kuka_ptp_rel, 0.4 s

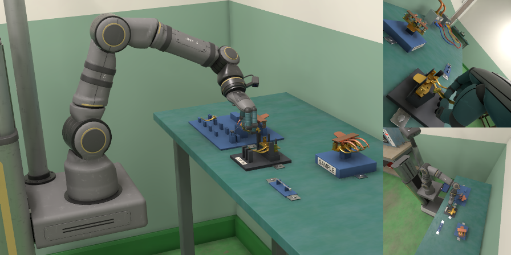R joints -8 12 -9 105 -49 74 112, 444 -141 858, 0 -21 -98, -6 -98 21, 0, tips 15 31 90, 16 46 92, 5 37 58. Torso joints 357. Base. Camera -163 -1524 1399, 30 90 -32, 94 -33 -5

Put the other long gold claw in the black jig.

PTP_REL {A1 1.85, A2 1.25, A3 -1.31, A4 0.28, A5 -0.66, A6 -2.92, A7 -0.43}
